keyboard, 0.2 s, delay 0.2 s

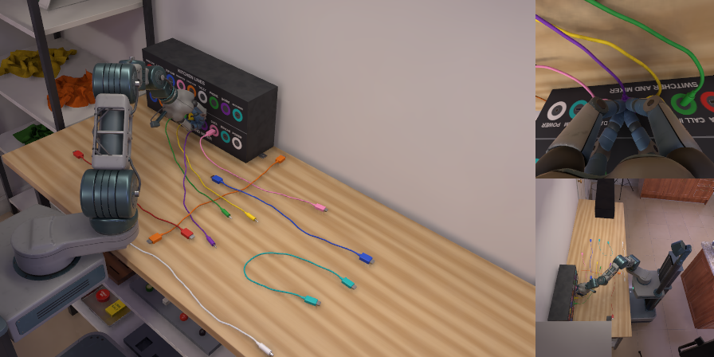R -182 944 1493, 46 80 39, -3 -43 90, 0, tips 0 -10 159, 15 0 160, 0 8 157, -10 0 157. Base. Camera 1026, 3 62 79, 100 -5 0

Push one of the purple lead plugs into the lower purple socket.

-
